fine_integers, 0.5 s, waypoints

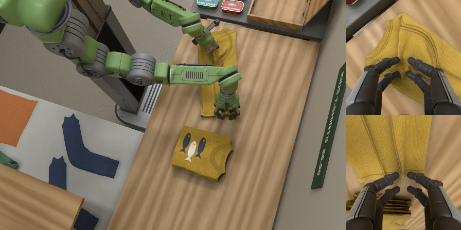R 553 -147 836, 6 -24 -97, 97 24 0, 16, tips 19 -16 147, 18 16 147, -18 16 147, -18 -16 147. L 390 150 837, 20 24 -95, 77 -64 0, 16, tips 18 16 147, 18 -16 146, -18 -16 147, -18 16 146. Base. Camera 657 -511 2052, -25 23 -94, 93 33 -17
55268,-14732,83587,18110,23159,-2286,1595,1869,-1589,14679,1842,1605,14665,-1842,1560,14690,-1842,-1567,14688,38966,15016,83665,-26966,-12574,-4291,1580,1839,1617,14659,1842,-1563,14640,-1842,-1558,14661,-1842,1559,14633,0,0,0

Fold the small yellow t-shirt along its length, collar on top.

55272,-14762,84364,18111,23160,-2292,2421,1869,-1894,14678,1842,1916,14669,-1842,1916,14681,-1842,-1873,14679,38991,14975,84621,-26965,-12573,-4290,2514,1839,1985,14660,1842,-1958,14641,-1842,-1955,14662,-1842,1951,14634,12,-8,0
